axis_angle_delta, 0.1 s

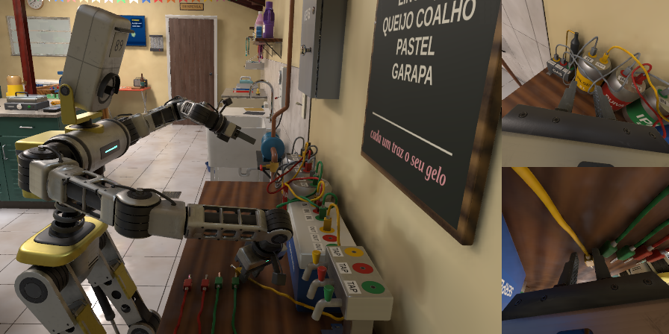R 535 -177 22, -31 42 -85, -74 -67 -5, 27. L 474 328 254, 77 42 -48, 49 -87 1, 32. Base. Camera 619 -1019 553, -10 95 -28, 99 11 2

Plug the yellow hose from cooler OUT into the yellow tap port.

right position: -0.6 -0.2 -0.3
left position: 0.0 0.0 0.0
base: 0.0 0.0 0.0
